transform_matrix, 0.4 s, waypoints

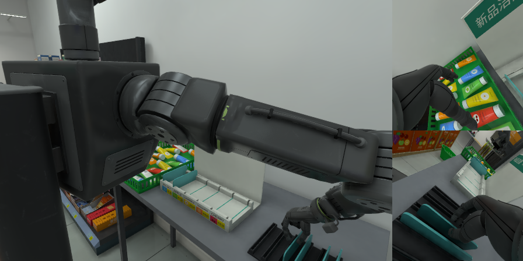R 386 -404 57, 0 0 -100, 25 97 0, 14, tips 12 26 104, 20 52 105, 6 53 106, -8 34 56, -18 33 50. L 548 224 213, -2 2 -100, -100 0 2, 81, tips 13 11 103, 20 -89 104, 5 -89 105, -9 -33 56, -18 -32 50. Base. Camera -206 -424 535, 82 50 -28, 53 -85 1
right matrix: -0.968 0.252 -0.003 0.386 0.252 0.968 -0.002 -0.404 0.002 -0.003 -1.000 0.057; gripper: 0.014; thumb: 0.012 0.026 0.104; index: 0.020 0.052 0.105; middle: 0.006 0.053 0.106; ring: -0.008 0.034 0.056; little: -0.018 0.033 0.050
left matrix: 0.000 -1.000 -0.021 0.548 -1.000 0.000 0.016 0.224 -0.016 0.021 -1.000 0.213; gripper: 0.081; thumb: 0.013 0.011 0.103; index: 0.020 -0.089 0.104; middle: 0.005 -0.089 0.105; ring: -0.009 -0.033 0.056; little: -0.018 -0.032 0.050
base: 0.000 0.000 0.000

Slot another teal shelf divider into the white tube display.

right matrix: -0.967 0.253 -0.001 0.386 0.253 0.967 -0.004 -0.404 0.000 -0.005 -1.000 0.049; middle: 0.005 0.053 0.105; ring: -0.008 0.033 0.056; little: -0.017 0.033 0.049
left thumb: 0.013 0.010 0.103; middle: 0.005 -0.090 0.105; little: -0.018 -0.032 0.051
